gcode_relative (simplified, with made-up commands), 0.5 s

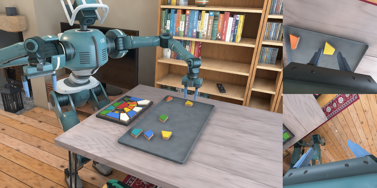R 260 -362 208, 0 0 -100, 0 -100 0, 110. L 527 403 57, 0 0 -100, 94 33 0, 49. Base. Camera 1280 -700 621, -67 63 -39, 67 74 2

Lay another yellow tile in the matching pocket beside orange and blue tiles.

T2 G91 G1 X0.5 Y-1.6 Z-25.0 A-0.1 B0.1 C0.2 S49.2
